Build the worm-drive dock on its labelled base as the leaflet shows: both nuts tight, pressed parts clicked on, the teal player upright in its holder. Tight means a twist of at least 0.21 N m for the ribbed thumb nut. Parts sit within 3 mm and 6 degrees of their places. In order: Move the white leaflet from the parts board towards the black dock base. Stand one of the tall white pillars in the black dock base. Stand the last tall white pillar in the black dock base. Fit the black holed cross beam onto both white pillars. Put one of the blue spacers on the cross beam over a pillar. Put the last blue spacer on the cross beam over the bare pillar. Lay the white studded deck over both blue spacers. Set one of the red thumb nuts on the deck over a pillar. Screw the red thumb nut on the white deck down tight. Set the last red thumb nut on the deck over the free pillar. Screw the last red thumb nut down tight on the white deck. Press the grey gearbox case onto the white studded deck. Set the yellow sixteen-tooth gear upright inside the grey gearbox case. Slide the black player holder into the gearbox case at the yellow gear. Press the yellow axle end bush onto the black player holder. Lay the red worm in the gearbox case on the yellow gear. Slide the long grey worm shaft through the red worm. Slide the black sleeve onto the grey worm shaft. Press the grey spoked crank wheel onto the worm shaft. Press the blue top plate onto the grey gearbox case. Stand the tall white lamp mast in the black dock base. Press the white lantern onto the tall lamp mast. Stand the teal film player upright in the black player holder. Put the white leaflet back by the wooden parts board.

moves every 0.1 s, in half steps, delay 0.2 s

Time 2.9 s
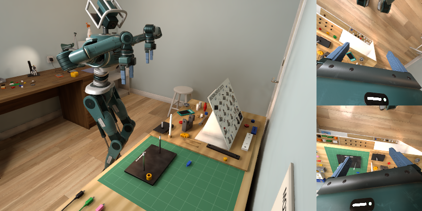C525 R461579499500600499520501598110e392551484 L487575601500600500520500598110e498532675

hold
R500504500 L500504500
R500516500e500516500 L500516500e500516500
R500532500e500534500 L500532500e500534500
R500546500e500544500 L500546500e500544500
R500552500e498546499 L500552500e502548501
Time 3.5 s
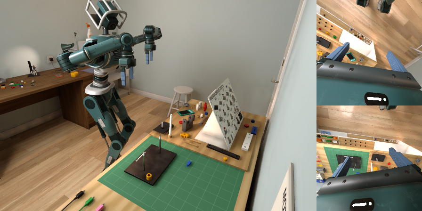C525 R461581500500600499520501598110e392552484 L487578601500600500520500598110e498533675

R500546500e498544499 L500546500e502544501
R500538500e500538500 L500538500e500538500
R500538500e500538500 L500538500e500536500
R500538500e500538500 L500538500e500538500
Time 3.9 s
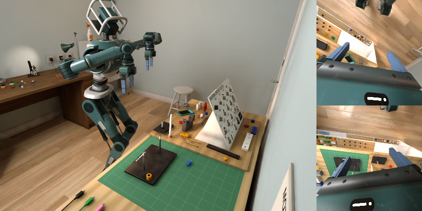C525 R461592500500600499520501598110e392562484 L487588601500600500520500598110e498543675

R500538500e500538500 L500536500e500538500
R500534500e500536500 L500534500e500536500
R500526500e502532501 L500526500e498530499
R500512500e503520499 L500514500e498518499
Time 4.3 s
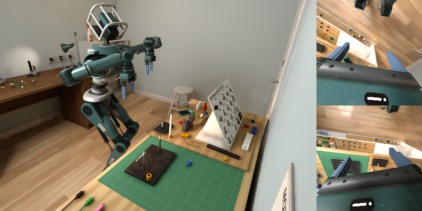C525 R461600500500600499520501598110e392571484 L487596601500600500520500598110e498552675

hold
hold
hold
hold
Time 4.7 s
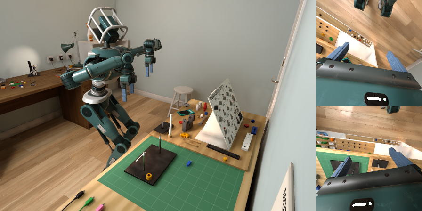C525 R461603500500600499520501598110e392575484 L487599601500600500520500598110e498556675

hold
R502500501500502500500 L500500500
R508494508500508500500
R515486515500516500500
R522480525498524499500
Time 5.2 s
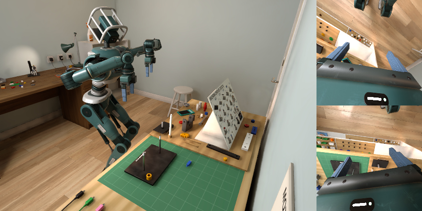C525 R462602500501600499522501597110e393574484 L487599601500600500520500598110e498556674

R529474534499532497500
R533470545499538497500e534448508
R536468552501542498500
R538468559501544498500
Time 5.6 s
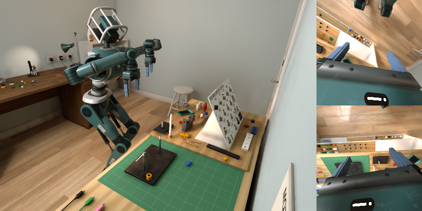C525 R468597508501600498544501590110e399566485 L487599601500600500520500598110e498556674

R536474563503546499500
R531478565502546501500
R527482564502542501500
R524484560502538501500
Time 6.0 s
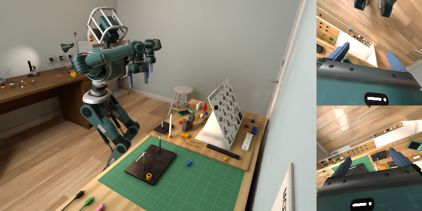C525 R475591521501600499572500569110e410554489 L487599601500600500520500598110e498556674

R518488551502532501500
R512494538502524501500
R507496525502514501500
R503498512502506501500
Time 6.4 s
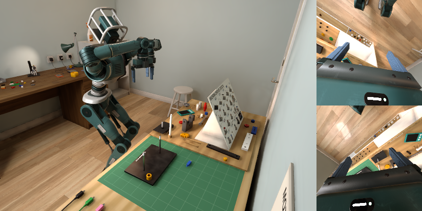C525 R480588533500600499587500550110e417547493 L487599601500600500520500598110e498556674

hold
hold
hold
B503499499
B512496497
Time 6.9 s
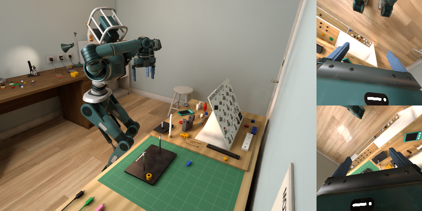C525 R480588534500600500588500548110e418546493 L487599601500600500520500598110e498556674

B524491495
R503504497500500500500 B535487493
B544484491
R501500498 B551482489
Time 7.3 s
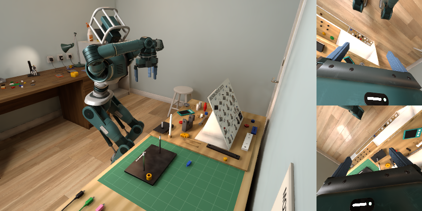C525 R485588530500600500588500547110e422546490 L493599597500600500521500598110e503556671

B556479488
B559478487
B559478487
B556479487
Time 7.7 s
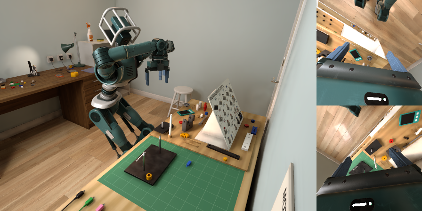C525 R503588513500600500590500544110e437546477 L513599580500600500524500597110e524556655

B551481489
B545484490
B536487492
B526490494
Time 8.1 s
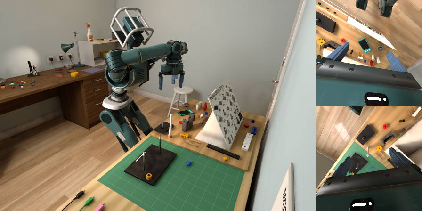C525 R521588496500600500592500540110e454546462 L534599562500600500528500596110e548556636

B515495497
hold
hold
hold
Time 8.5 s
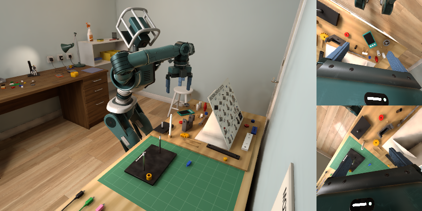C525 R528588488500600500592500539110e462546454 L542599554500600500529500596110e560556626

hold
hold
hold
hold
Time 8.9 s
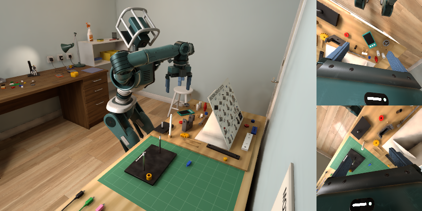C525 R528588489500600500592500539110e462546454 L541599555500600500529500596110e559556627

R518500508499508497460 L498494514
R542498518500518496460 L495486533
R568494529499528491460 L493476553
R587494537498536488460 L488468569
R598494541498542488464e571462548 L485462581
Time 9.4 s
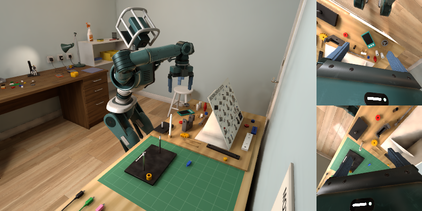C525 R532588490502600500594499533099e466544456 L541598558500600500529500596110e560556630

R601494543499544487500e572464555 L486462585
R602494541497544486500e573474559 L487464581e475474580
R602494541497544486500e573482564 L488468573e468472575
R602494541500542485500e571486569 L490476554e477486553
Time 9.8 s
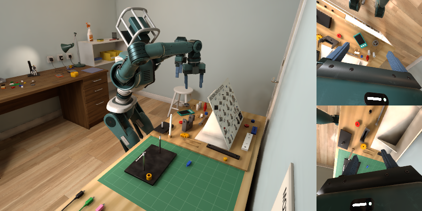C525 R556586501511599497599489499059e485535469 L538589577500600499529501596110e556552650

R603494539500542485500 L494484534
R599494538497542486500 L498492514
R591494536497540488500
R569494527498530488500 L500500500
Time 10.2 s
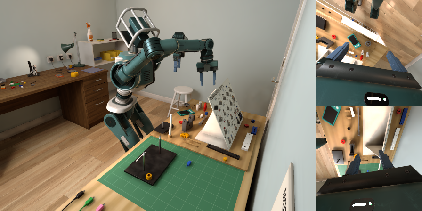C525 R575585509518598492594481471054e497534481 L536584587500600499529500596110e553550658

R545496517499520491500
R524498506
R508500501
R500500500500500500500
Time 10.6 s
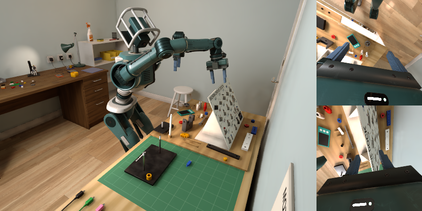C525 R591584515523596486582474450054e509536495 L536584588500600500529500596110e553550658

R498498499
hold
hold
hold
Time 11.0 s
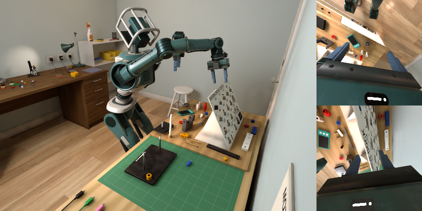C525 R592584515523596486582473450054e509536495 L536584588500600500529500596110e553550658

hold
R502516501495500491500
R503534499490500483500
R504538495489500480500
R509536493489500480500
R511534494490500483500
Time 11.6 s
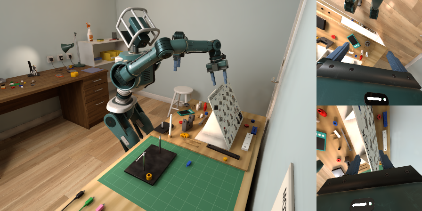C525 R592588515529594482580466451054e508535493 L536584588500600500529500596110e553550658

R511530494491500485500
R506516496495498491500
hold
R500500500500500500500
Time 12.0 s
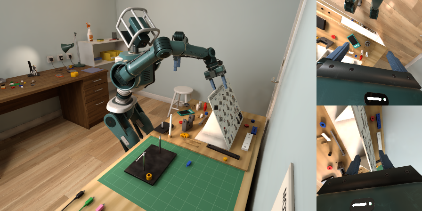C525 R594595514541588475575452454054e506534492 L536584588500600500529500596110e553550658

R500500500500500500494
hold
R500500500500500500494
R500500500500500500494
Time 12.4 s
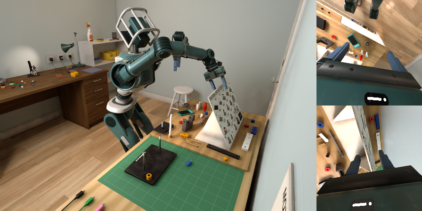C525 R594596514542587475574451455048e506534492 L536584588500600500529500596110e553550658

R500500500500500500494
R500500500500500500494
R500500500500500500494
R500500500500500500494
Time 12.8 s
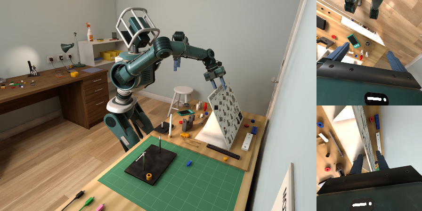C525 R594596514542587475574451455036e506534492 L536584588500600500529500596110e553550658

R500500500500500500494
R500500500500500500494
R500500500500500500494
R500500500500500500494
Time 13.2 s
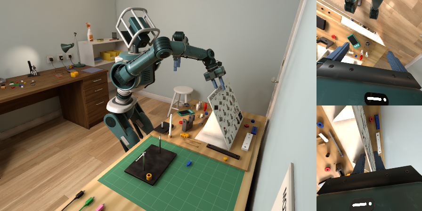C525 R594596514542587475574451455027e506534492 L536584588500600500529500596110e553550658

R500500500500500500494
R500500500500500500494
R500500500500500500495
R500500500500500500496
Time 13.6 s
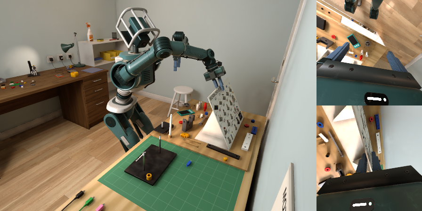C525 R594596514543587475574451455015e506534492 L536584588500600500529500596110e553550658

R500500500500500500497
R500500500500500500497
hold
hold
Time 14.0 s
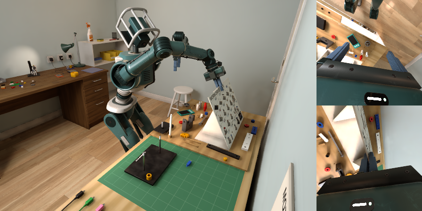C525 R594596514542587475574451455003e506534492 L536584588500600500529500596110e553550658

R500486500
R500470500
R502454501
R500450500
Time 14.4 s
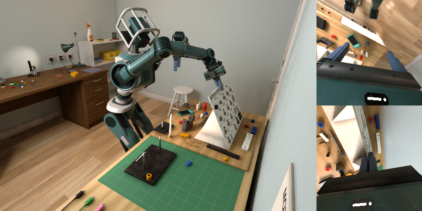C525 R594594514542587475575451455003e506534492 L536584588500600500529500596110e553550658

R500456500
R500464500
R500480500
hold
